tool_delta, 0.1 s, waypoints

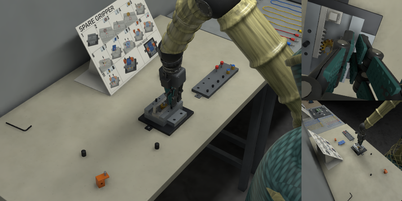R 89 1074 1341, 9 99 10, 79 -1 -61, 6. Base. Camera 1164, 0 63 78, 100 0 0

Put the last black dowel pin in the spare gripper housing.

R498500512501501500494
